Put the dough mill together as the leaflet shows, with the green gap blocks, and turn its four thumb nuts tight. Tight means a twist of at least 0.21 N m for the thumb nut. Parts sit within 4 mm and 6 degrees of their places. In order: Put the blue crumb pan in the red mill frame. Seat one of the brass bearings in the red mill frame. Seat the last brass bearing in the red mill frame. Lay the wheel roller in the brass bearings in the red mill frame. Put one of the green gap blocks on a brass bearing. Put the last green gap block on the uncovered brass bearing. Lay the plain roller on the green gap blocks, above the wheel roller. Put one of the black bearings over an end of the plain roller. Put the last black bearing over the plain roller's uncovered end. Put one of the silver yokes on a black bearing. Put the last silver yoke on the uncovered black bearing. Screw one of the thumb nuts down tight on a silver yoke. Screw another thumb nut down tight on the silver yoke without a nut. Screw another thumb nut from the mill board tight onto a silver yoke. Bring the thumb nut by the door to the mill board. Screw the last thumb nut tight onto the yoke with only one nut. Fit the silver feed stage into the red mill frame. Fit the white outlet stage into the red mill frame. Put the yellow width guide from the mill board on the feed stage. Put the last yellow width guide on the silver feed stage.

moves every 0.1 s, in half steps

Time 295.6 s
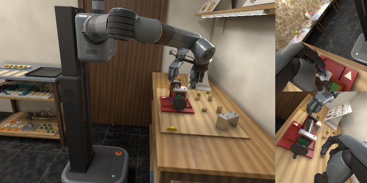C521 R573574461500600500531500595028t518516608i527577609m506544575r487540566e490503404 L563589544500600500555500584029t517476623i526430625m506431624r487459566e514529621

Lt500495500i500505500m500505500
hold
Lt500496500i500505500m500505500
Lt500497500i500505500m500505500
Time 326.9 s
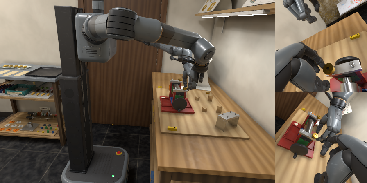C521 R573574461500600500531500595028t518516608i527577609m506544575r487540566e490503404 L578589503500600500470500595030t517476623i526429625m506430625r487460566e525531602

L480502516
L471502500
L463504492i499509499
L461502493i499511499
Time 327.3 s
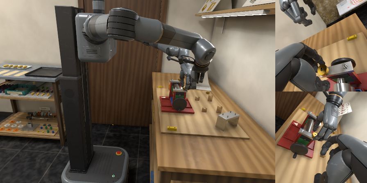C521 R573574461500600500531500595028t518516608i527577609m506544575r487540566e490503404 L573589502500600500470501595034t517476623i526424625m506428625r487460566e524532605

L460502495i499512498
L463504492i499511498m500506498
L484502472i500504499m500510497
L509500453i500498501m500511497
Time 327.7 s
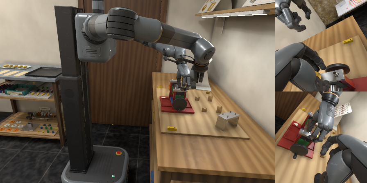C521 R573574461500600500531500595028t518516608i527577609m506544575r487540566e490503404 L569589498500600500470500595027t517476623i525435624m506430624r487460566e523533604

L524500466i500496501
L528502496i500496501m500500501
L530498513m500498501
L535498516
